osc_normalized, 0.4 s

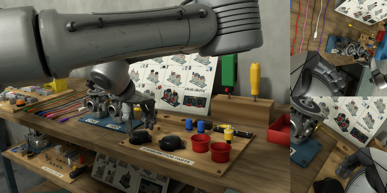R 549 -128 861, 0 0 -100, 100 -3 0, 68, tips 12 9 134, 25 93 135, 6 94 135, -11 43 72. L 576 361 1089, -58 -80 18, -27 39 88, 22, tips 15 -31 134, 25 -69 136, 6 -70 135, -11 -70 131. Base. Camera -33 -636 1204, 74 60 -30, 61 -79 -8

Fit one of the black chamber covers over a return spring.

[0.003, 0.003, -0.051, -0.002, 0.006, 0.004, -0.30, 0.002, 0.007, 0.000, 0.000, -0.010, 0.000, 0.000, 0.000, 0.000, 0.000, 0.000, 0.000, 0.000, 0.000, 0.000, 0.000, 0.000, 0.000, 0.58, 0.000, 0.000, 0.000, 0.000, 0.000, 0.000, 0.000, 0.000, 0.000, 0.000, 0.000, 0.000, 0.000, 0.000, 0.000]
